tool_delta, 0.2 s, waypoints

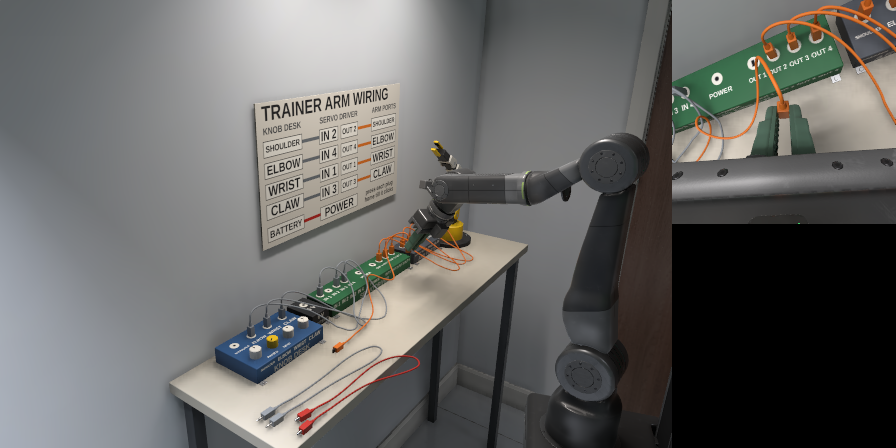R 200 536 1315, -45 84 31, 76 18 62, 11. Base. Camera 1463, 0 34 94, 100 1 0

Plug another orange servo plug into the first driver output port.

R506483511500511485489 B500500500
